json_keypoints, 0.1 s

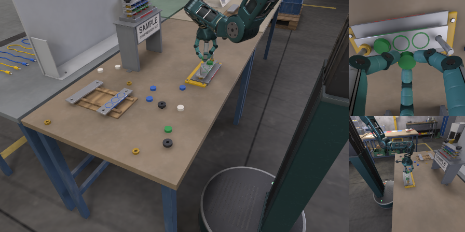R 400 -258 899, 1 1 -100, 62 79 1, 25, tips 0 -21 152, 18 10 152, -18 10 153. Base. Camera 45 763 1442, 35 -68 -65, -90 -45 -2
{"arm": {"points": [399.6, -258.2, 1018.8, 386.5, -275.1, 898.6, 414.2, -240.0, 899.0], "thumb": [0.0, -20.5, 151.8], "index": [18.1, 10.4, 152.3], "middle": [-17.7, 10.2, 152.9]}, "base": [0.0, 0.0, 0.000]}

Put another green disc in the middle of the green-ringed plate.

{"arm": {"points": [390.6, -268.4, 1002.7, 380.9, -280.4, 882.8, 399.9, -257.5, 882.6], "thumb": [0.0, -16.5, 150.0], "index": [13.0, 7.4, 150.3], "middle": [-11.5, 7.1, 149.7]}}
